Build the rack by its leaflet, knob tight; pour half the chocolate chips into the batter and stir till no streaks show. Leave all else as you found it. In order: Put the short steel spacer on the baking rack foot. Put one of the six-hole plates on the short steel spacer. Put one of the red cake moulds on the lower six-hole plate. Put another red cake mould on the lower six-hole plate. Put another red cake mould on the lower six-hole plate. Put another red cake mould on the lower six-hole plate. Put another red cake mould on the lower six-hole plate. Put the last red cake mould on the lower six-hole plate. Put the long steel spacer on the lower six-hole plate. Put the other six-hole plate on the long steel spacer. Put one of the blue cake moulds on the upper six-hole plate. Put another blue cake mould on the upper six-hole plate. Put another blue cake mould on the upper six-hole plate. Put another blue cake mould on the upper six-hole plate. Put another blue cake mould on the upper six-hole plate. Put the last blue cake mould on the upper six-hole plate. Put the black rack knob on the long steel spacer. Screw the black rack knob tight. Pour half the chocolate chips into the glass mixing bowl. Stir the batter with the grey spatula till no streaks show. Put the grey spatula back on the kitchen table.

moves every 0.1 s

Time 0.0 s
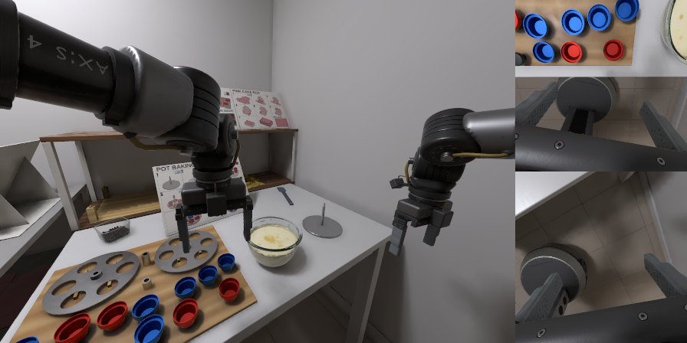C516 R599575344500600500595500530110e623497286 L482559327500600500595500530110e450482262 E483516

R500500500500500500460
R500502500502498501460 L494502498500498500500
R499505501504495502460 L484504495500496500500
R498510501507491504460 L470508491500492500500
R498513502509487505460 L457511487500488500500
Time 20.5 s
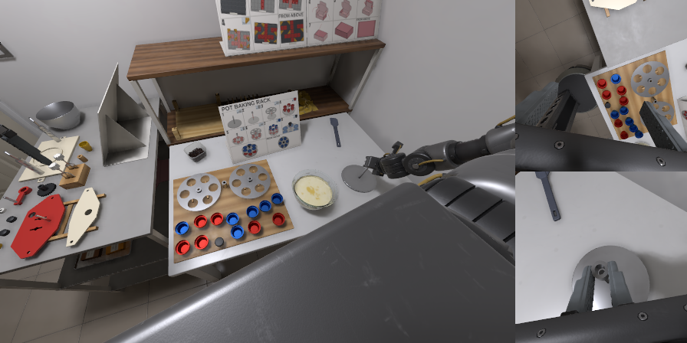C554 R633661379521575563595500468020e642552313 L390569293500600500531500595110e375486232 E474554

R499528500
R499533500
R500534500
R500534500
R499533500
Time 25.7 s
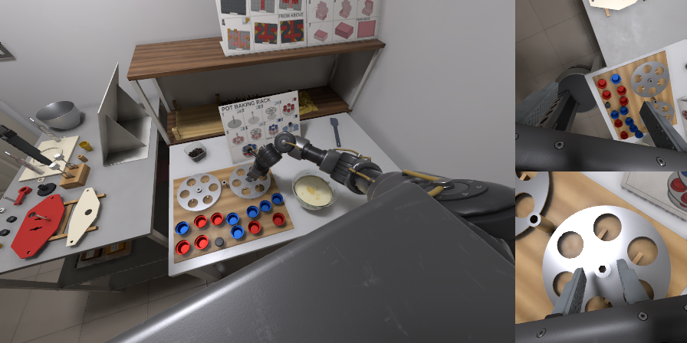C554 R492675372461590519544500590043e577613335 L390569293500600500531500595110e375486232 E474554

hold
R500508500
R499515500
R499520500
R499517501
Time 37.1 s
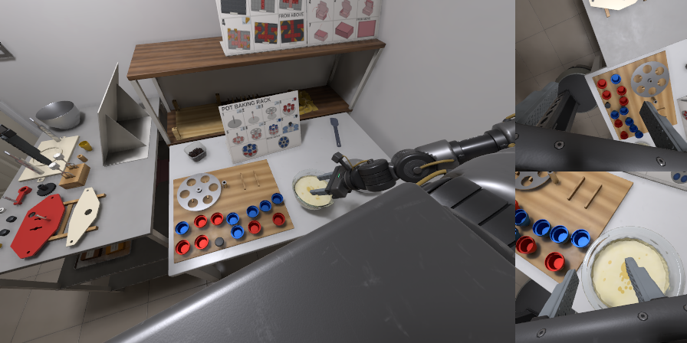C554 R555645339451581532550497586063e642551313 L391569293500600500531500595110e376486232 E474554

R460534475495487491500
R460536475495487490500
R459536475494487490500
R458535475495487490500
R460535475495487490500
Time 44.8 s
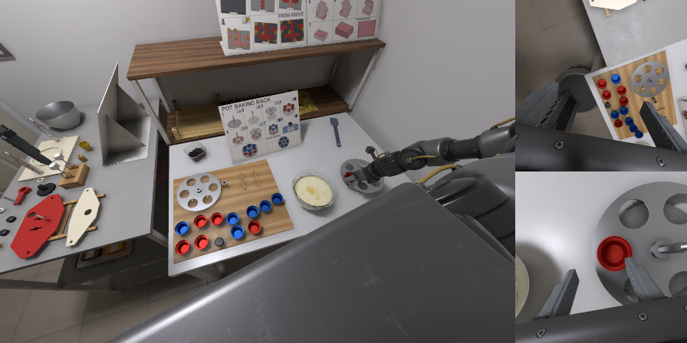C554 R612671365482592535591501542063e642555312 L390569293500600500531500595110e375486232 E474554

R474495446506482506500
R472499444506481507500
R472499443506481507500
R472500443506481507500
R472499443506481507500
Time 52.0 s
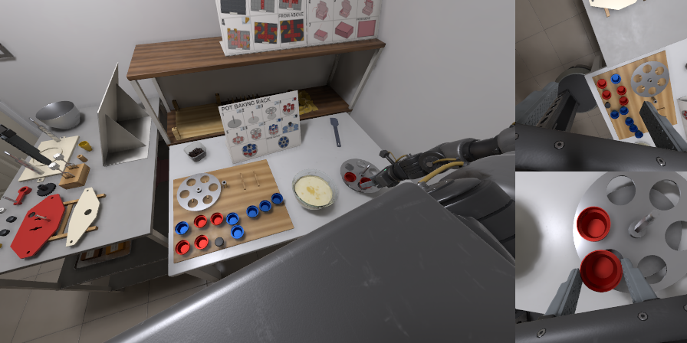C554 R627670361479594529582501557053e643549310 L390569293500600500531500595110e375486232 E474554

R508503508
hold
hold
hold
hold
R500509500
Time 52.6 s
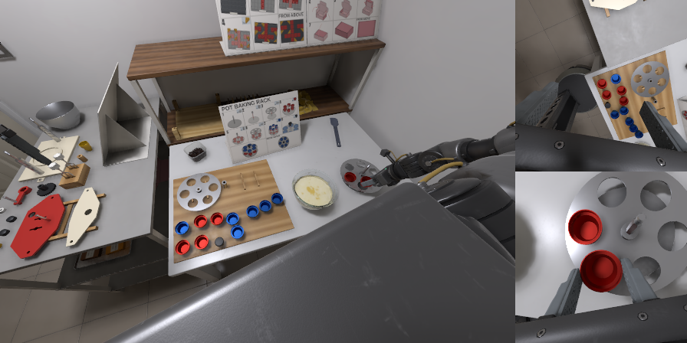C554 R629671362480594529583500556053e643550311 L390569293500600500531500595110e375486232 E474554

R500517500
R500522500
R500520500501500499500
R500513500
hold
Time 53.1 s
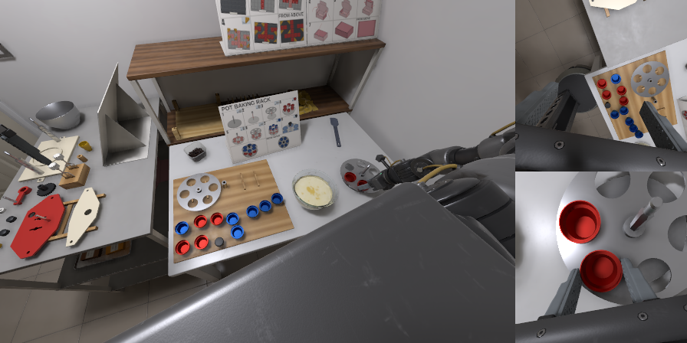C554 R628679362480594529583500556053e642558312 L390569293500600500531500595110e375486232 E474554

hold
hold
R500500500
R500500500500500500510
hold
hold
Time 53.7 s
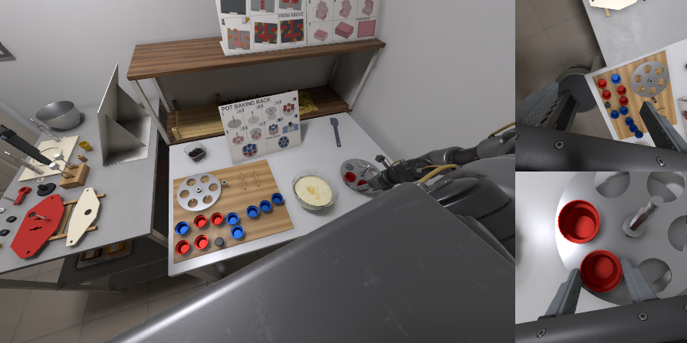C554 R629679362481594530583499556059e642558312 L390569293500600500531500595110e375486232 E474554

hold
R499494500
R498483500
R487472500501498501500
R469467499502495503500
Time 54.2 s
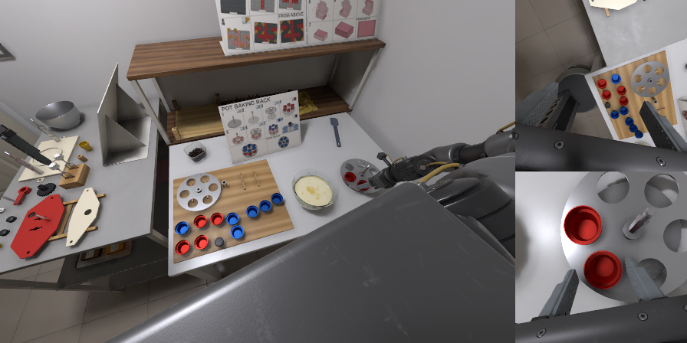C554 R627674362480593530582499557063e643553311 L390569293500600500531500595110e375486232 E474554

R453467498503492505500
R446467497504490506500
R445469497505489506500e502486495
R444469498505489506500e502489495
R445469498504490506500e502493495
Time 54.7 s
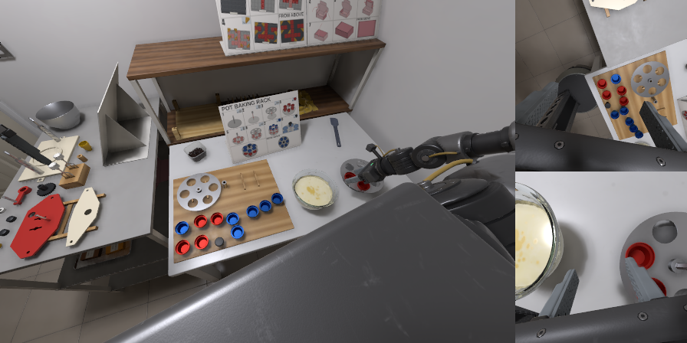C554 R603658361468589532572501569063e644544309 L390569293500600500531500595110e376486232 E474554

R446469497504490506500
R445469497504490506500
R445469497504490506500
R443470496504490506500
R442473495505489506500
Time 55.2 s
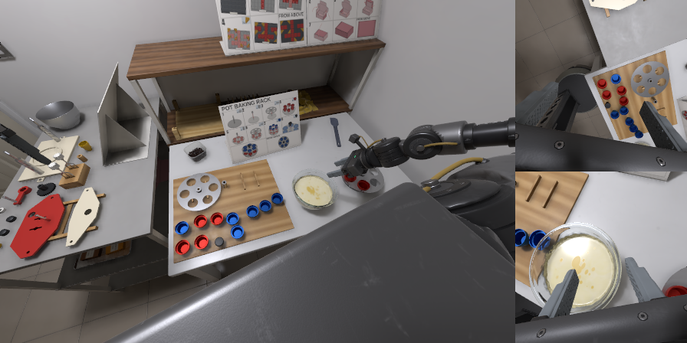C554 R576643359454583532560503580063e644543309 L390569293500600500531500595110e376485232 E474554

R442476494505489506500
R441480492505489506500
R439484491505489506500
R439488489505488506500
R439493487504488504500
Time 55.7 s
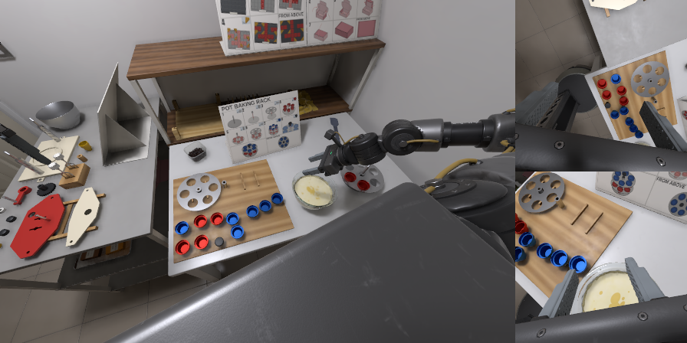C554 R547634355441575529544500590063e641554315 L390569293500600500531500595110e376485232 E474554

R441498485502488500500
R441504484500488496500
R442509483499489493500e452550543
R443513482499489492500e443544545
R445517481499489492500
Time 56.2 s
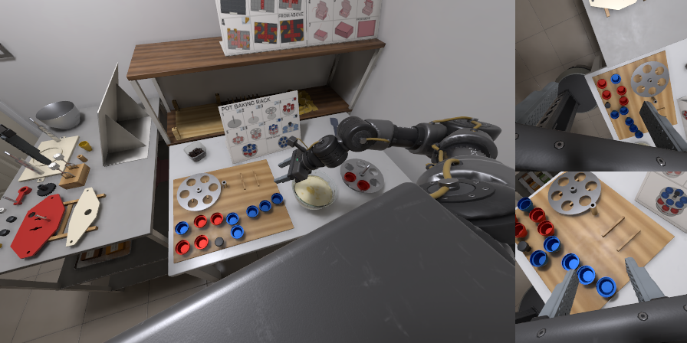C554 R519636347441579518526497597063e622577332 L390569293500600500531500595110e375486232 E474554

R447521479499489492500
R449525478499489492500
R451527478499490492500
R453529478499490493500
R453530478499490493500
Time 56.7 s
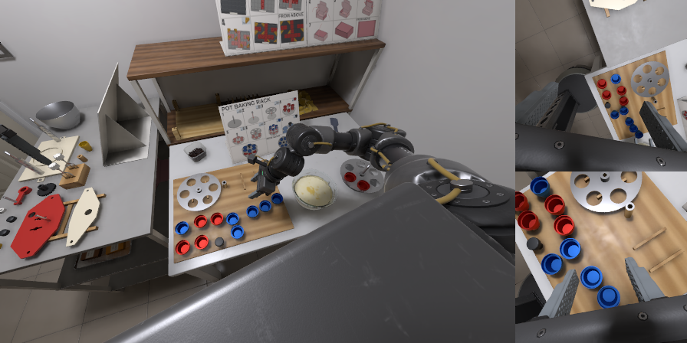C554 R494649337449586506507497600063e589593345 L390569293500600500531500595110e375486232 E474554

R453530478500490493500
R452530478500490493500
R453530478499490493500
R454530478499490492500
R454530478499490493500e436509492
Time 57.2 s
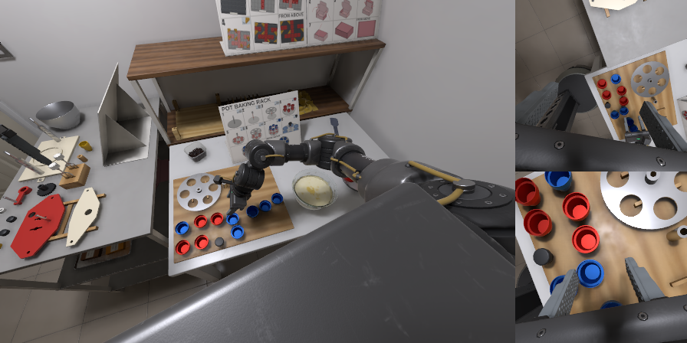C554 R471664326459591497490499599063e558603345 L391569293500600500531500595110e375486232 E474554

R460528482500492494500
R472524488500495496500
R486517493500497498500
R495509497
hold
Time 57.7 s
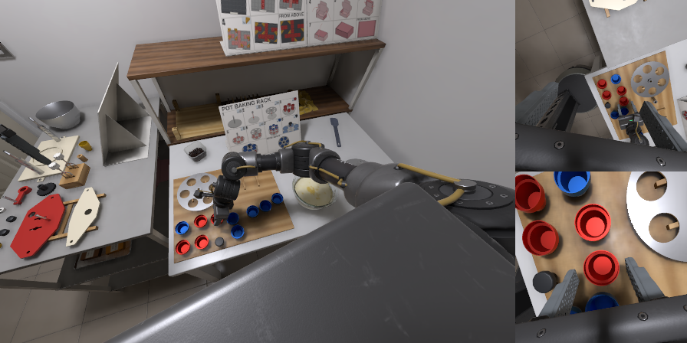C554 R459674321466594493481500598063e542606341 L391569293500600500531500595110e376485232 E474554

hold
hold
R500507499
R501513499
R501517499
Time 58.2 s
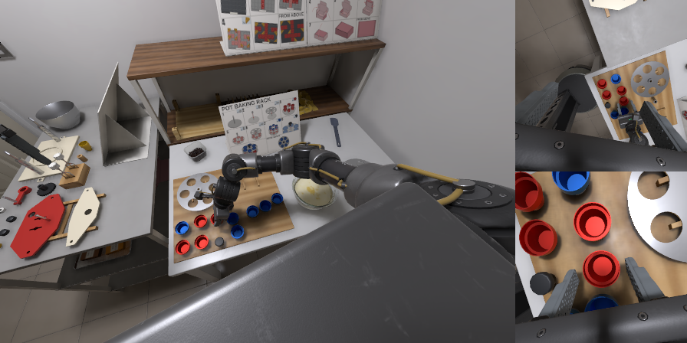C554 R459676320466594493481500598063e542607340 L391569293500600500531500595110e376485232 E474554

R501515500
R500510500
hold
R500500500
hold
hold
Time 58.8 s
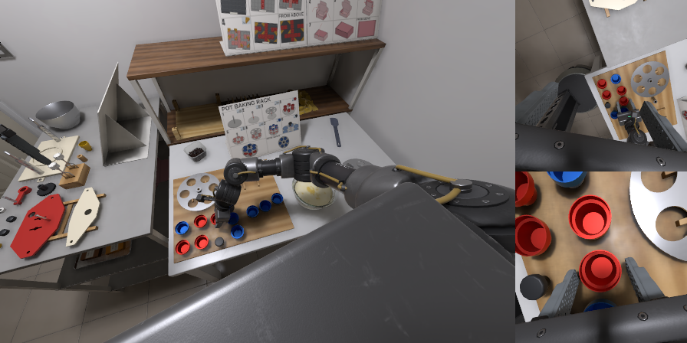C554 R459680320466594493481500598063e543609339 L390569293500600500531500595110e376486232 E474554

R500500500500500500477
hold
hold
hold
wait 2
R500494500
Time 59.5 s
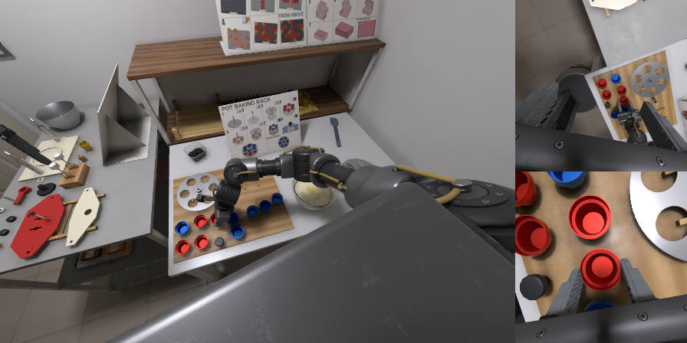C554 R459680320466594493481500598051e543609339 L390569293500600500531500595110e376486232 E474554

R500482500
R508473508500502500500
R522471521500506500500
R537476535500510500500
R547482544500513500500
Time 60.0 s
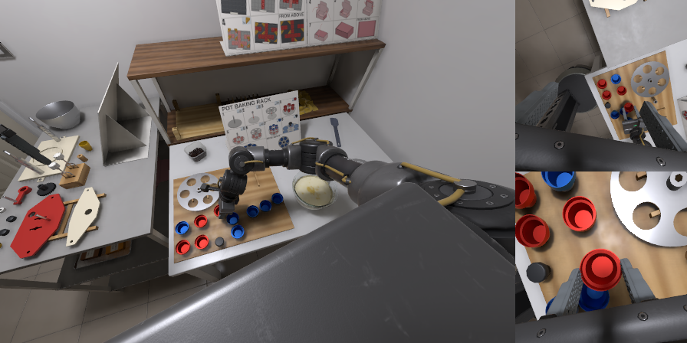C554 R466670327465594496488499599051e550604344 L391569293500600500531500595110e376486233 E474554

R552487549500514500500
R553490551500515500500
R553490550500514500500e554480506
R553490549500515500500
R554490549500515500500
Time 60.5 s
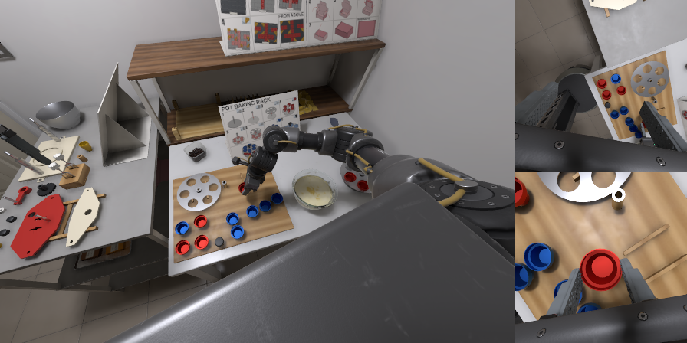C554 R491664351465594505512500599051e576595348 L390569293500600500531500595110e375486232 E474554

R556492547500515500500
R559493545500515500500
R561494541500515500500
R563495538500515500500
R565496535500516500500
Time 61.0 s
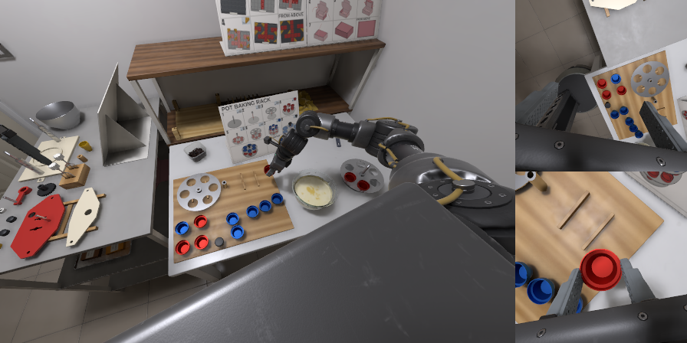C554 R519661373467594513536500593051e599587344 L390569293500600500531500595110e375486232 E474554

R568499530500516500500
R569501526501516500500e540480482
R570502522501515500500
R571503518501515500500
R573505513500515500500
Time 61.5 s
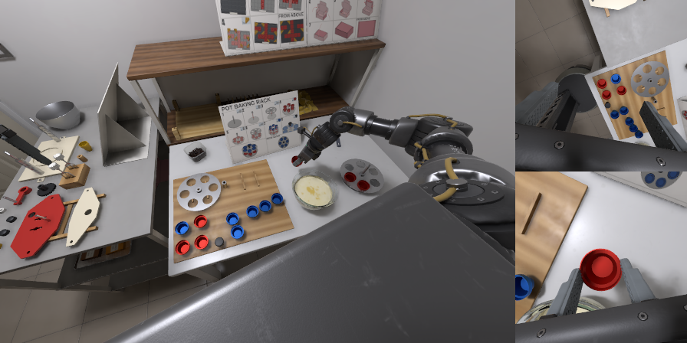C554 R553661385472593521559500581051e619578334 L390569293500600500531500595110e375486232 E474554

R573507510500515500500
R573507507500515500500
R573508504500515500500
R573509503500515500500
R573509503500515500500
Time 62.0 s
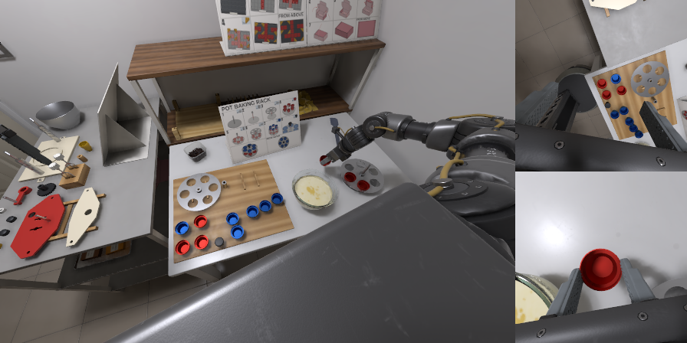C554 R588665389478594527578500563051e632570324 L390569293500600500531500595110e375486232 E474554

R572509503500514499500
R570508503501514499500
R559509502501512500500
R543509501500509500500
R524508500
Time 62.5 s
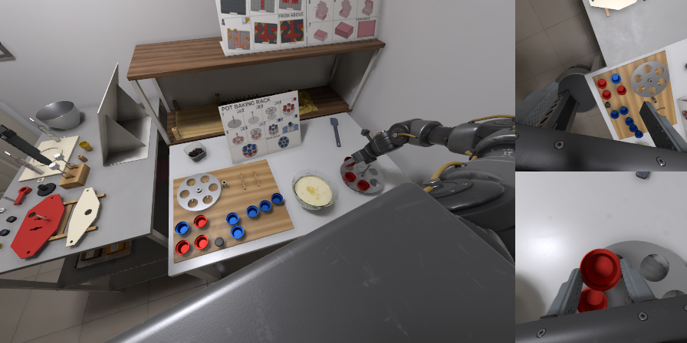C554 R618669390484593532589500546051e636566319 L390569293500600500531500595110e375486232 E474554

R510504501500502499500
hold
R499500500
hold
R500501499
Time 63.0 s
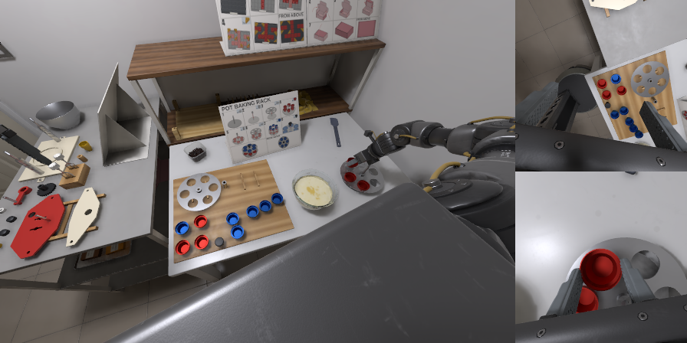C554 R621670390485594532590499544051e636567319 L390569293500600500531500595110e375486232 E474554

R499509500
R499517500
R498522500
R500521500500500500500
R500514500
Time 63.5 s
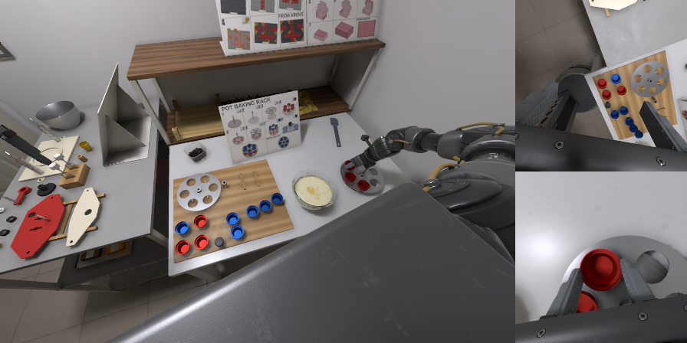C554 R621678390485594532590500544051e634572320 L390569293500600500531500595110e375486232 E474554

R500505500
hold
hold
hold
R500500500500500501512
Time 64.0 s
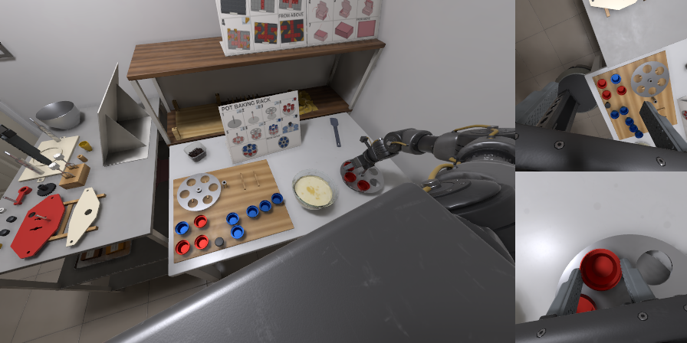C554 R621679390485594532590500544051e634574320 L390569293500600500531500595110e375486232 E474554

hold
hold
hold
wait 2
R499494500
R497482500500499500500
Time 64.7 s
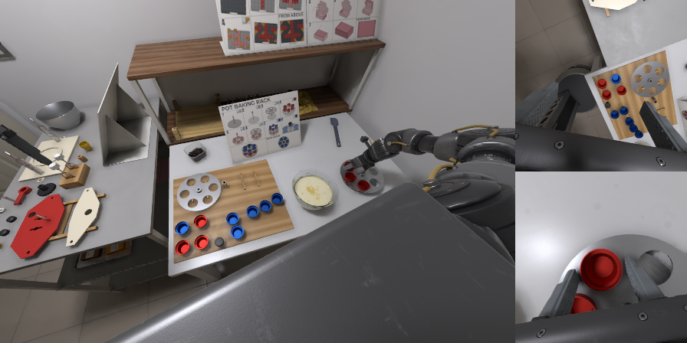C554 R620679390484594532590500544063e634573320 L390569293500600500531500595110e375486232 E474554

R483473500501497501500
R459471499503493503500
R439473498505489505500
R429473497506487506500
R428474497506487506500e499493504
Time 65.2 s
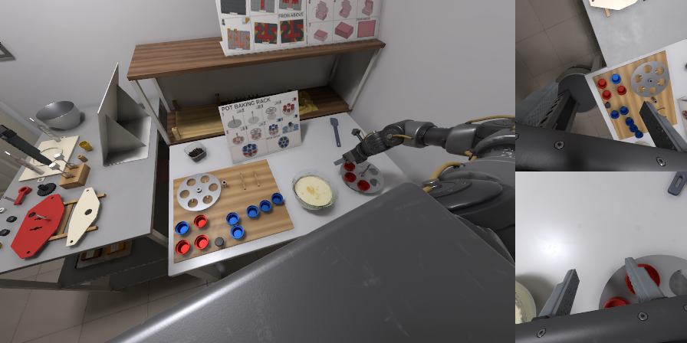C554 R601666390475591534583502555063e637566319 L390569293500600500531500595110e375486233 E474554

R427474497505487506500
R427473498505487506500
R426474497505487506500
R426475496506487506500
R426476494506486507500
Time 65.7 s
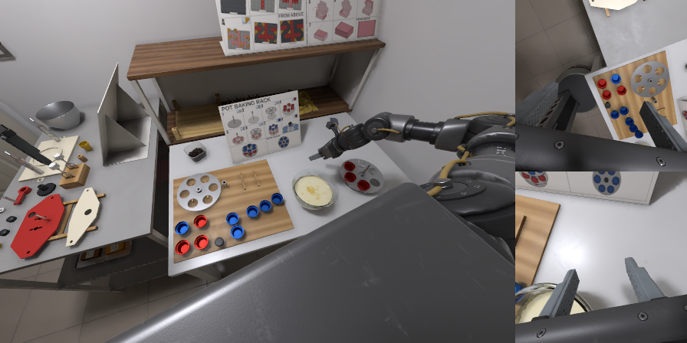C554 R565653388459584536569503572063e633568323 L390569293500600500531500595110e375485232 E474554

R427478491506486507500
R426482487506486507500
R425485483506486506500
R426489479506486506500
R427493476505486504500e468524520
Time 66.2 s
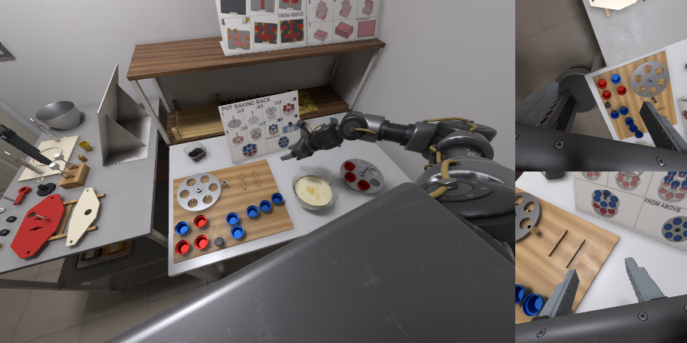C554 R529645381443576532550501586063e623578331 L390569293500600500531500595110e375485232 E474554

R430499472503485500500e460523524
R432503468500485495500
R435508464499485492500
R436512460499486491500
R439516458499486491500
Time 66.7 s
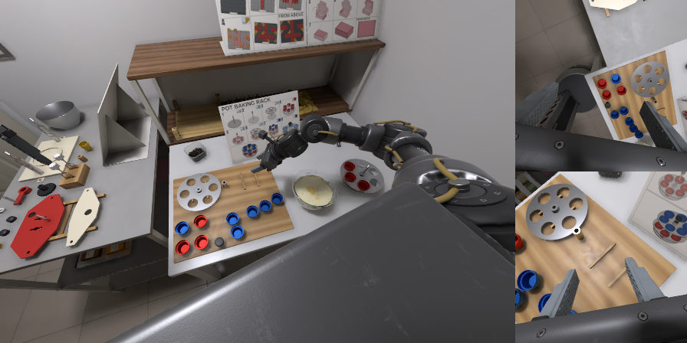C554 R496647365442579519528497596063e598590343 L390569293500600500531500595110e375486232 E474554

R443518456499487491500
R445520454499487491500e431515513
R446523452498487492500e429514508
R447524453499487492500
R448525452499487491500
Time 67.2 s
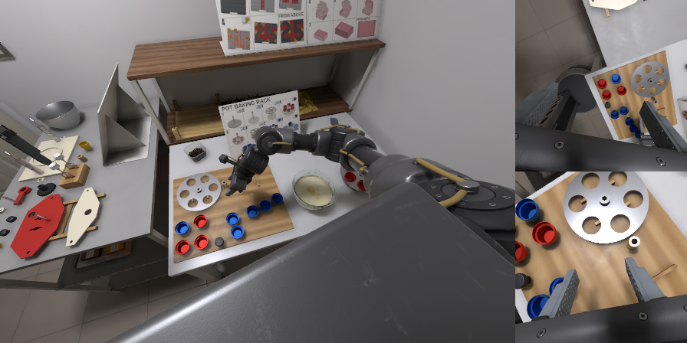C554 R470657343451587505505497600063e565597348 L390569293500600500531500595110e376485232 E474554

R447524452499487491500
R449523453499487492500
R450523454499488492500
R459521461499490494500
R472520474499493496500
